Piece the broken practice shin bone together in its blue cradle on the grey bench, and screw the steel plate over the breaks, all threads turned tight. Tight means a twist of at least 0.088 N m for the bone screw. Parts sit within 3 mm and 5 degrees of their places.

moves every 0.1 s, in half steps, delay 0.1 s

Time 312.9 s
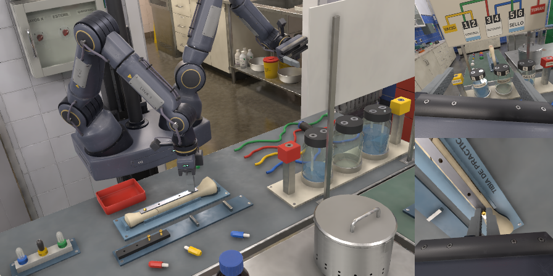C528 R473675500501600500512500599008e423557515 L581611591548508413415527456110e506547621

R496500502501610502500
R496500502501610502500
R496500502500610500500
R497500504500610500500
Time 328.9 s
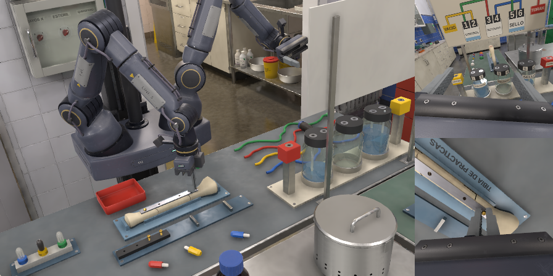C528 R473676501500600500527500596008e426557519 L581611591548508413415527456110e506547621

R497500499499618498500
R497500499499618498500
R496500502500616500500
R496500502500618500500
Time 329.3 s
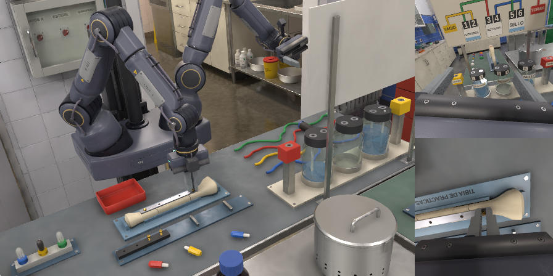C528 R473676500500600500596500530008e431556527 L581611591548508413415527456110e506547621

R498500501500620500500
R498500501500616500500
R498500501499616498500e531512550
R496500500499616498500
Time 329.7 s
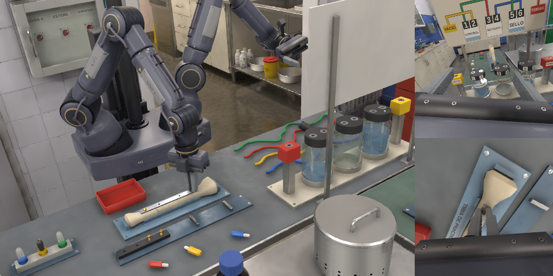C528 R473676501500600500583500444008e437558537 L581611591548508413415527456110e506547621

R496500500500616500500
R496500502500612500500
R498500501500568500500
R498500501500522500500
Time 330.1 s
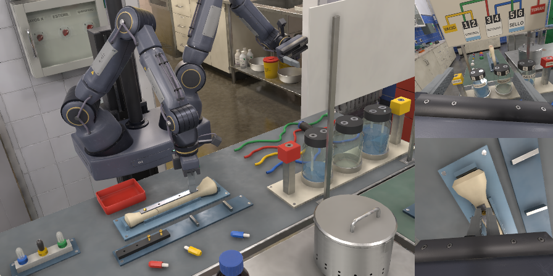C528 R473676500500600500511500401008e443561547 L581611591548508413415527456110e506547621

hold
hold
R496500502500500500512
hold
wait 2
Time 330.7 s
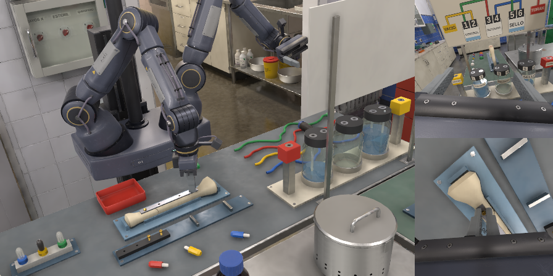C528 R473676500500600500501500400008e444562548 L581611591548508413415527456110e506547621

hold
hold
R497480499499486498500
R496448495499462498500
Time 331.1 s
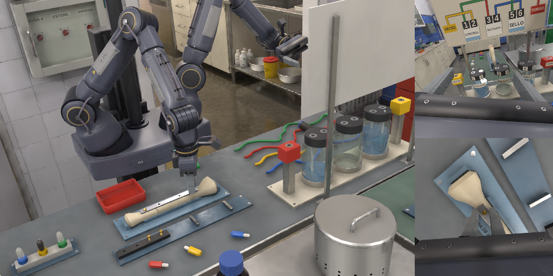C528 R473676501500600500501500400020e444562548 L581611591548508413415527456110e506547621

R488434484500434500500
R479440466500410500500
R470460452500396500500
R464480444500390500500
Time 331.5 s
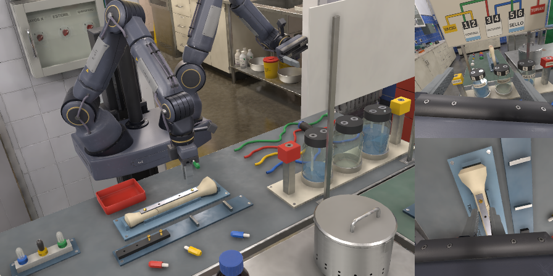C528 R471664497501600500544499410020e435554544 L580611591548508413415527456110e506547621

R464494444500392500500
R467498445498392501500
R468500449498392501500
R466500448500388500500e463504442
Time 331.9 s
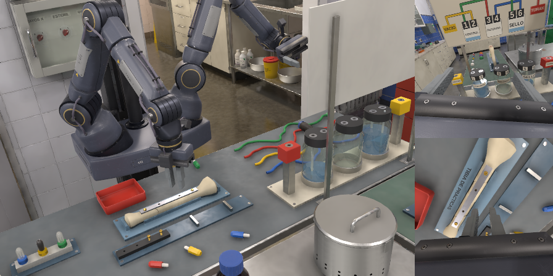C528 R464662485500600500596500471020e424551529 L580611591548508413415527456110e506547621

R467498450500390500500
R466498448500390500500
R466500448500390500500
R465500446498390501500
